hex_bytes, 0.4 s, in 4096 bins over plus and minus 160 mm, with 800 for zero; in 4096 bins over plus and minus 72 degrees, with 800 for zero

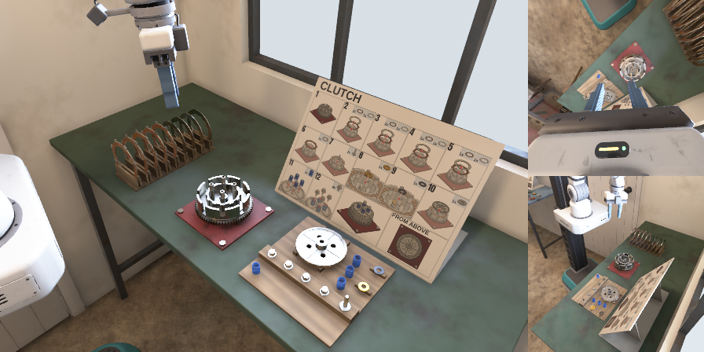R -160 331 647, 9 99 -9, -16 11 98, 44. Camera 672, 0 62 78, 100 -1 0

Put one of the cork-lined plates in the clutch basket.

AB1BE19C18607959ECD4E
